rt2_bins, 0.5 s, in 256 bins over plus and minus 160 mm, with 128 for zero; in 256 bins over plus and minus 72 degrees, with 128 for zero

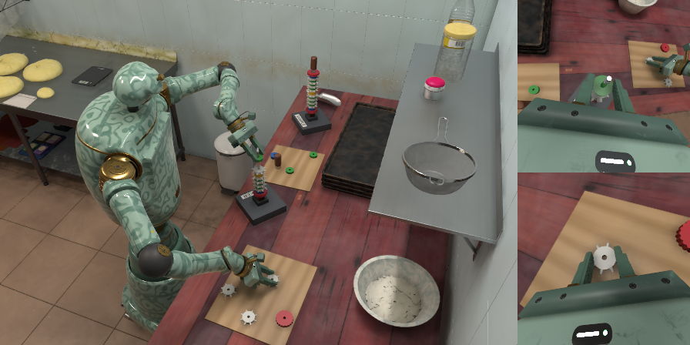R 534 -301 827, 68 20 -70, 28 -96 0, 37. L 466 70 1079, 59 -38 -71, -53 -85 2, 34. Base. Camera 614 -1205 2120, -9 75 -66, 100 8 -4

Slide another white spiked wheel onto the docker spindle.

0 127 128 128 128 128 128 175 127 128 96 129 128 128 185 128 128 128
